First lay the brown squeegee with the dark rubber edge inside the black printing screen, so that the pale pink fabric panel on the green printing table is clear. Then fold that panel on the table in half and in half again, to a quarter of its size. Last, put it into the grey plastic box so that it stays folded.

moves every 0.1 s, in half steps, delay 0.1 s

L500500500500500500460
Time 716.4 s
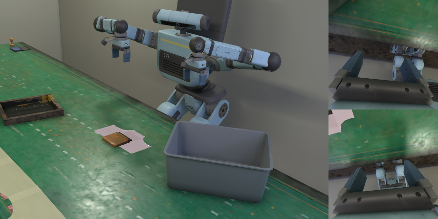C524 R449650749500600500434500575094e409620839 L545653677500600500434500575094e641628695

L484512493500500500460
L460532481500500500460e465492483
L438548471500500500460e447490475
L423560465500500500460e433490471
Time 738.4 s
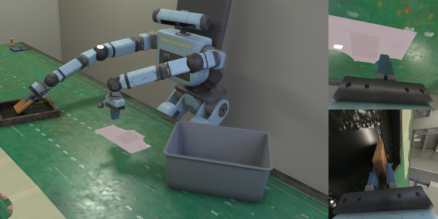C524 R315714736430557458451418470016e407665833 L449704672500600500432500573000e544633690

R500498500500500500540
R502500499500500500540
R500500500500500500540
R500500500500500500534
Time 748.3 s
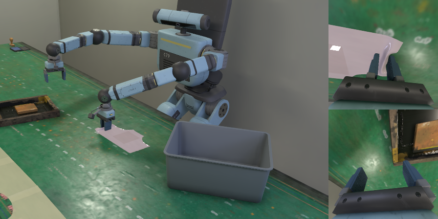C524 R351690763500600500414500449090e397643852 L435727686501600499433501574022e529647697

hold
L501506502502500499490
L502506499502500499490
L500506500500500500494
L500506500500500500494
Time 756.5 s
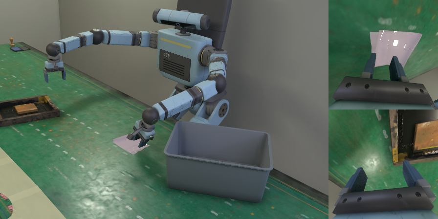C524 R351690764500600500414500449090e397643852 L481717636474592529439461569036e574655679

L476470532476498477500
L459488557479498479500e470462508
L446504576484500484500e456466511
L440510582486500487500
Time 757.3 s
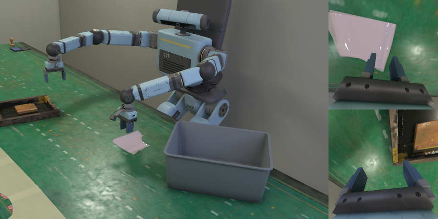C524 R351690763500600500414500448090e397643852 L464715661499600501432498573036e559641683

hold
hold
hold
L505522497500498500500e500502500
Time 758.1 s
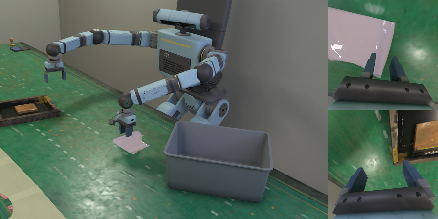C524 R351690763500600500414500449090e397643852 L464723663500600501431499572036e556643684

L500518500
L500510500
hold
hold
hold
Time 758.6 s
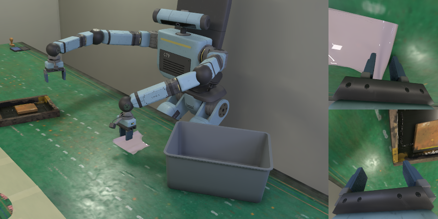C524 R351690763500600500414500448090e397643852 L464726663500600500431500572036e555646684

L503502498500500500464
L506502494
L508502493
L506502494
hold
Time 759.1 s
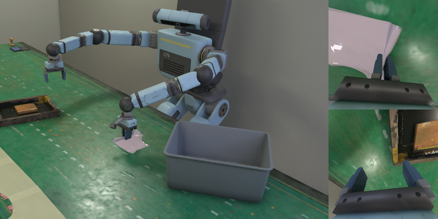C524 R351690763500600500414500449090e397643852 L465726662500600500431500572002e556646683

hold
hold
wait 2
L509476491506500506500e520486495
L517448481514500513500
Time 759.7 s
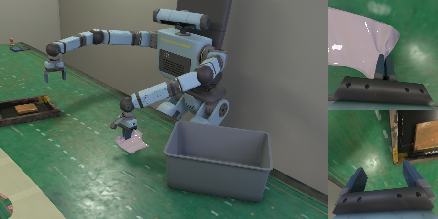C524 R351690764500600500414500449090e397643852 L465726661500600500431500572002e557646683

L529438470520500519500
L539446460521500521500
L548468450521500521500
L551490444522500520500e554518490
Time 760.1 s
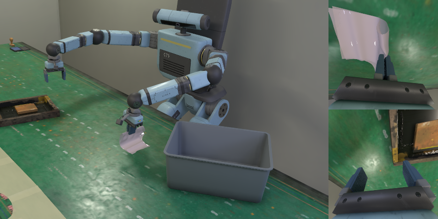C524 R351690764500600500414500449090e397643852 L471715655487598513432482571002e569645680

L550514447522500520500e546532492
L546532451521500521500e538544495
L535546464520498519500
L521548479516498516500
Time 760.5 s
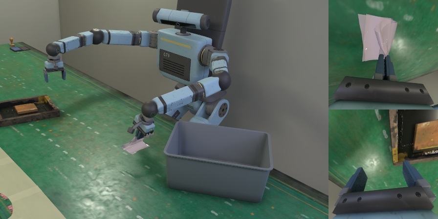C524 R351690763500600500414500449090e397643852 L482717643472592529437460566002e580651678

L509528491508500509500
L501508497
hold
hold
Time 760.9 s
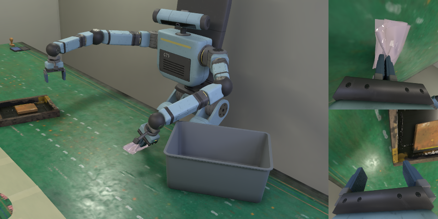C524 R351690763500600500414500448090e397643852 L485723640465587535440450563002e581658678

hold
hold
L501500502502500499528
L501496502
L501492497499500498500
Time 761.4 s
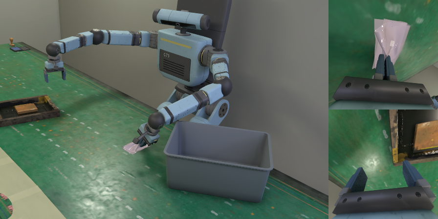C524 R351690763500600500414500449090e397643852 L485723641466587536440451563002e581658678

L511482487488500491500
L521472479477500479500
L515458485474500473500
L502450499474500473500e486440503
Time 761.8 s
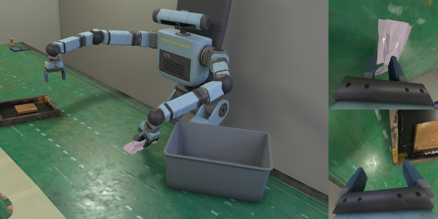C524 R351690763500600500414500449090e397643852 L487719638473592528436461567030e582653678

L479466521472500474500
L462486539472500474500
L456502545478500478500
L461508538484500484500
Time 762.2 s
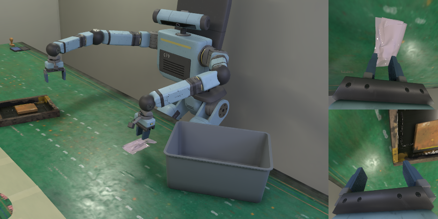C524 R351690764500600500414500449090e397644852 L485712641490599510431486571030e576643679

L479508523491500491500
L493502508
hold
hold
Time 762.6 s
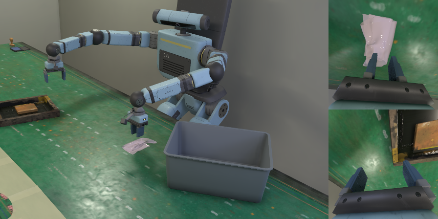C524 R351690764500600500414500449090e397644852 L478713648500600499431501572030e569641681

L492522498502490499514
L486544496502482499500
L489552497503486501500e473522501
L494546497501492502500
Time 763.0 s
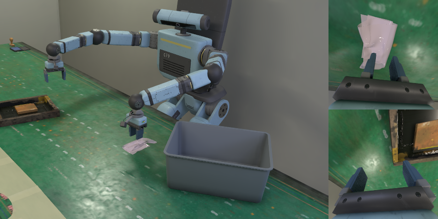C524 R351690764500600500414500449090e397644852 L477716647500600500427500568036e566644681

L497532502500496500500
L500520500
L500510500
L500504500
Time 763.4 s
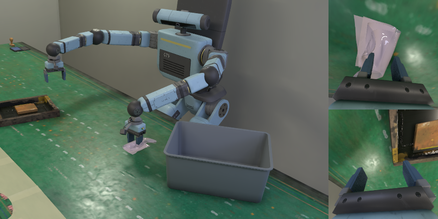C524 R351690763500600500414500448090e397643852 L476726647501600501423500564044e564647681

hold
hold
hold
L503500498500500500460
L504500495500500500460
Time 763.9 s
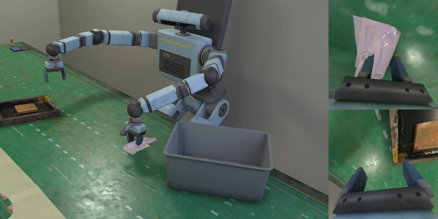C524 R351690763500600500414500449090e397643852 L476726647500600501423500564044e564647681

L506500494500500500460
L506502494500500500490
L503500498500500500495
L502500499
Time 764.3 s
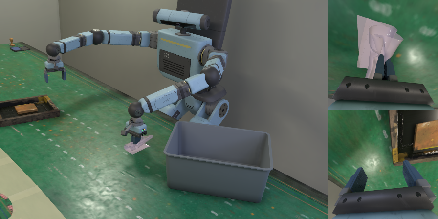C524 R351690763500600500414500449090e397643852 L477726646500600501423500564003e565647681

L500500500500500500493
L500500500500500500495
hold
hold
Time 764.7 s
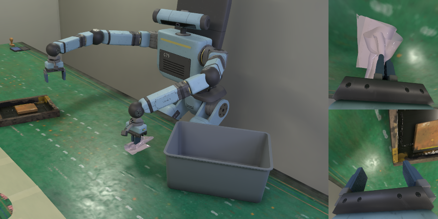C524 R351690763500600500414500449090e397643852 L477726646500600501423500564003e565647681

hold
hold
hold
hold
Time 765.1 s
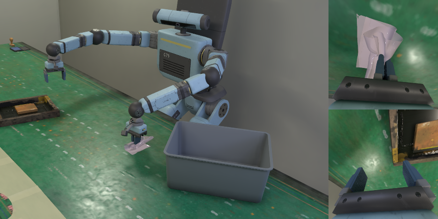C524 R351690763500600500414500448090e397643852 L477726646500600501423500564003e565647681

hold
R500496500 L500496500
R500482500e500480500 L500484500e500480500
R500464500e500462500 L500466500e500462500
R501452502e500454500 L500454500e500454500
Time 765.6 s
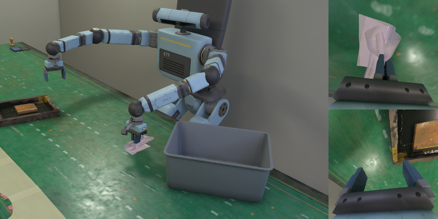C524 R351687763500600500414500449090e397642852 L477723646500600501423500564003e565645681

R501454502e500458500 L500454500e502456499
R499460498e500458500 L500458500e502458499
R499470498e500464500 L500470500e500464500
R500486500 L500486500
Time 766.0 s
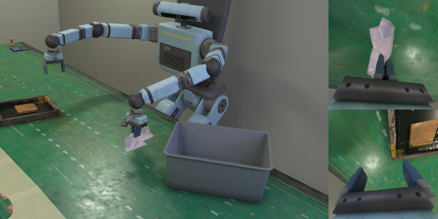C524 R351677763500600500414500449090e397632852 L477713646500600501423500564003e565635681

hold
hold
hold
hold
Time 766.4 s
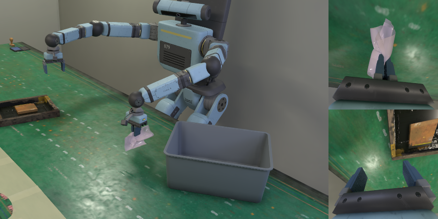C524 R351677763500600500414500449090e397630852 L477713646501600501423500564003e565633681

hold
hold
L502496499
L515472489498498501500
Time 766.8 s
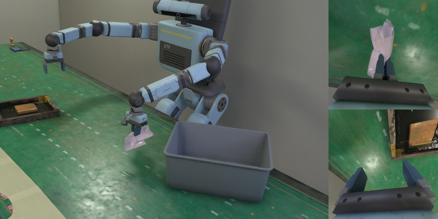C524 R351676763500600500414500449090e397630852 L477712646500600501423500564003e565633681

L530444476497496499500
L542422469496494497500e537460496
L547412465496494497500e543452499
L548408464496494497500
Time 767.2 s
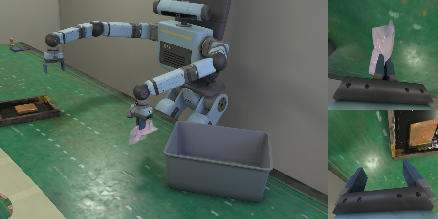C524 R351677763500600500414500449090e397630852 L484699640501600498421502561003e571628680

L548410464496494497500
L550412463496494497500
L551412460495492498500e537460505
L556418457494492497500
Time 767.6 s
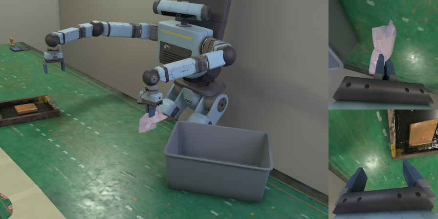C524 R351676763500600500414500448090e397630852 L496679632502600495418505558003e581619680

L563426453495492496500
L571440447494490497500
L579452440492488498500
L582466438492488498500e536490503
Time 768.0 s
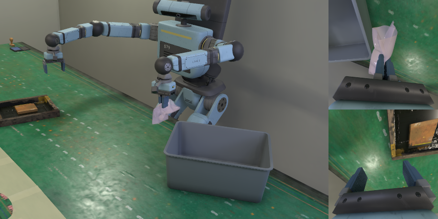C524 R351676763500600500414500449090e397630852 L510663621505599491415509551003e590614681

L585478434491488496500e531492503
L585490434491488496500e531502501
L586498433491488496500e528506500
L588508432491486496500e526510501
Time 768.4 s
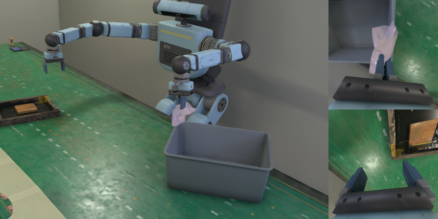C524 R351676764500600500414500449090e397630852 L530659606508599485411514542003e598613682

L586516433491486496500e517514497
L582530438491488496500e515526494
L579542440491488496500e515538494
L572558444493490495500
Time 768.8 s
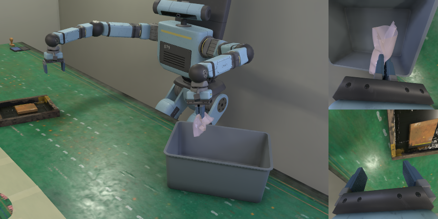C524 R351676764500600500414500449090e397630852 L549664592513597480407519532003e602616681

L564572450494492497500
L553584459495494498500
L547590465495494498500
L541592468495494498500
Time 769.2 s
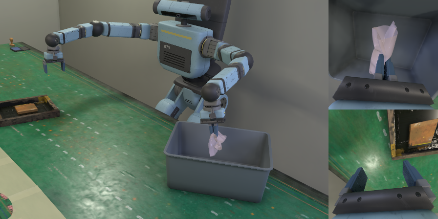C524 R351676763500600500414500448090e397630852 L562681581516596477406522526003e603626680

L538590470496494497500e475540496
L532574475497496499500
L524554482497496499500
L513528490497498499500
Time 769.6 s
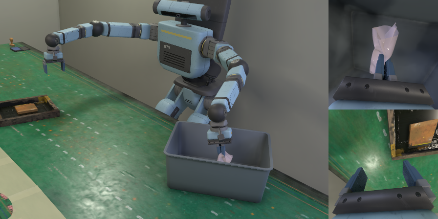C524 R351676763500600500414500448090e397630852 L570698576518595475405523522003e598635679

hold
L500498500
hold
hold
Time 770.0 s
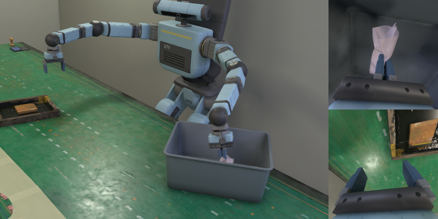C524 R351676764500600500414500449090e397630852 L571701574518595474405524521003e597638678

hold
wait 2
L486514503
L472530507
L463536507
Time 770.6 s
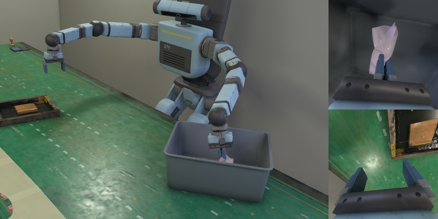C524 R351676764500600500414500449090e397630852 L570702575518595474405524521003e596638678

L463536507
L464534509
L466534510
L467532507
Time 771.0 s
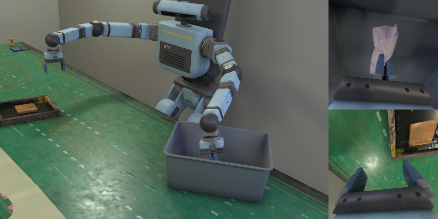C524 R351676763500600500414500448090e397630852 L562710576518595475405524521003e591643678

L469530506
L472526507
L478522506
L478520506
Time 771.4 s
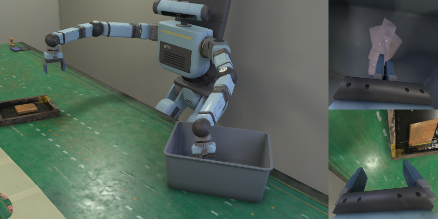C524 R351676763500600500414500449090e397630852 L556716578518595475405524521003e585647678

L480520505
L489512501
L496504500
hold
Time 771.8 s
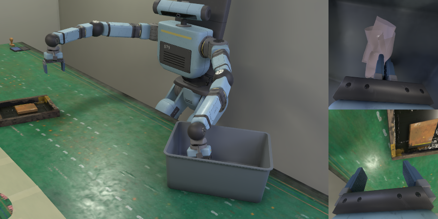C524 R351677763500600500414500448090e397630852 L551721579518595475405524521003e581649679

hold
hold
L500496500500500500529
L498490501
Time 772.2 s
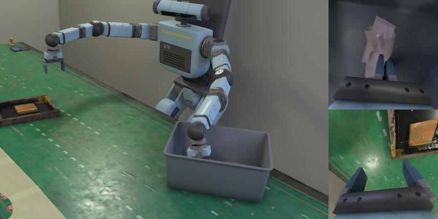C524 R351676763500600500414500449090e397630852 L551721579518595474405524521003e581649679

L481474504
L465454508e492464498
L472424507
L489400504501500502500
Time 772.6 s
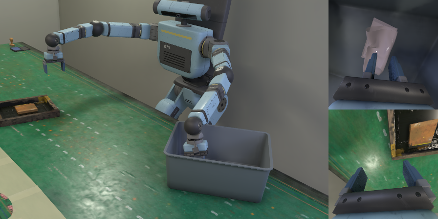C524 R351677763500600500414500448090e397630852 L546713580518595474405524521032e581645678

L499390503504500507500
L500390500507500512500
L497394499508500514500e515452506
L497400502506498515500
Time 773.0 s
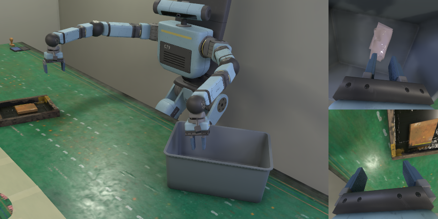C524 R351676764500600500414500449090e397630852 L546689580512597478404517522032e587633678

L498414501505498513500
L500436500505500509500
L500466500
hold
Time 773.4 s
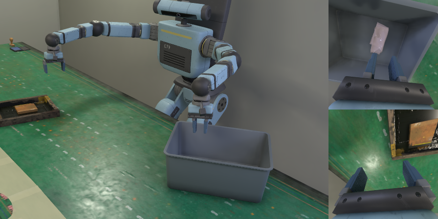C524 R351676763500600500414500448090e397630852 L545671580504598481403508522032e588626679

hold
hold
hold
hold
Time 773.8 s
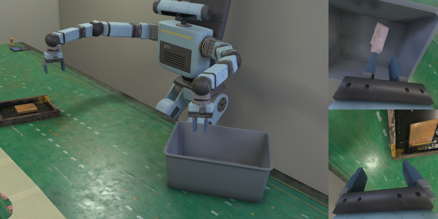C524 R351676763500600500414500448090e397630852 L545671580504598481403508522032e588625679

hold
hold
hold
hold
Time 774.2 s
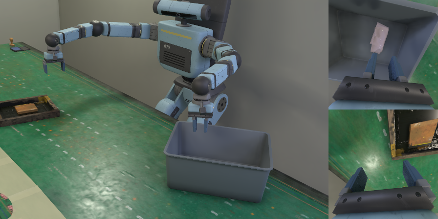C524 R351676763500600500414500448090e397630852 L545671580504598481403508522032e588625679

done
